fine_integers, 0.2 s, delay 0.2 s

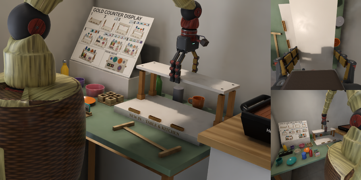R 621 -315 139, 0 0 -100, 96 -27 0, 119. Base. Camera -961 -854 635, 85 41 -32, 45 -89 5
62068,-31515,13872,-25047,-18925,-33,11872,0,0,0

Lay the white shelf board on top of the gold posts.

62087,-31453,12733,-25058,-18932,-30,10792,-5,2,4
